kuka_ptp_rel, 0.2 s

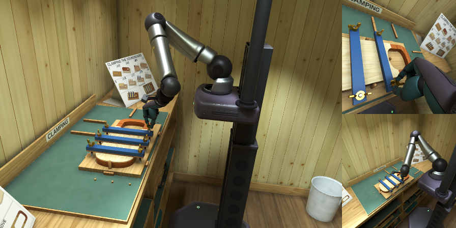R joints 8 62 66 132 -96 89 161, 344 149 121, 0 0 -100, 75 -67 0, 4, tips 15 33 124, 16 60 126, 6 44 66, -10 42 59, -21 41 54. Torso joints 832. Base. Camera 115 1186 647, 12 -91 -41, -99 -15 5

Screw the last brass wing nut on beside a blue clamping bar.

PTP_REL {A1 -0.86, A2 0.57, A3 -0.89, A4 0.05, A5 -0.80, A6 0.11, A7 1.18}
GRIP(0.0)
SET_thumb({thumb_x -0.1, thumb_y -4.6, thumb_z 1.9})
SET_index({index_x -0.9, index_y 4.5, index_z 1.1})
SET_middle({middle_x 0.1, middle_y 1.1, middle_z -1.4})
SET_ring({ring_x 0.0, ring_y 0.3, ring_z -1.0})
SET_little({little_x -0.5, little_y 0.3, little_z -1.0})
